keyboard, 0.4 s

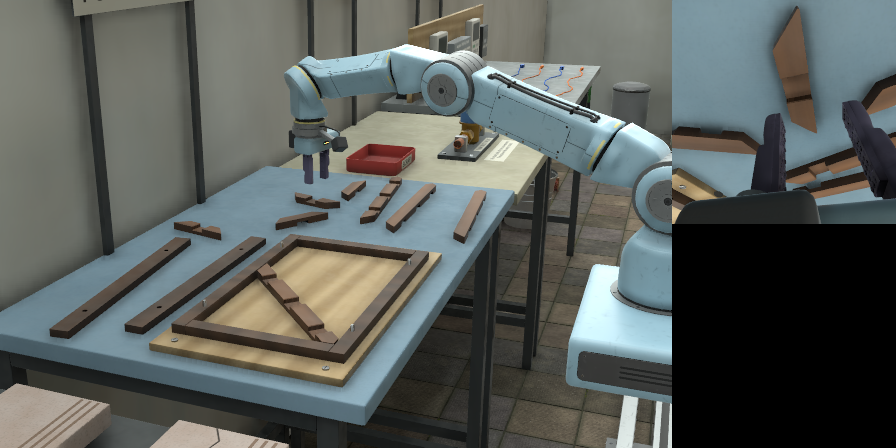R -55 469 1674, 0 100 0, 59 0 80, 40. Base. Camera 530, 0 32 95, 100 1 0

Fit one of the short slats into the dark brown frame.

> a2 f27
